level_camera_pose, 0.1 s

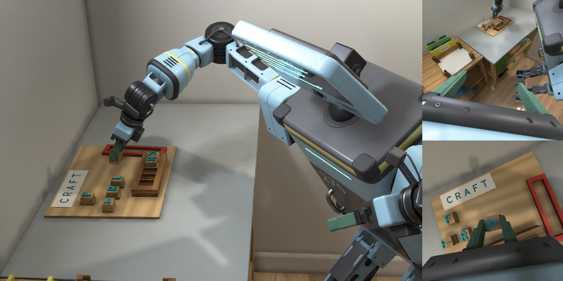R -309 895 1619, -44 89 11, 26 1 97, 32. L 239 662 923, -52 62 58, 84 24 49, 110. Base. Camera 993, -2 47 88, 100 4 0
R423724655456589511526501597032 L560665481448562558584524549110 B500500500

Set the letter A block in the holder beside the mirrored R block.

R426724655455589498496501600024
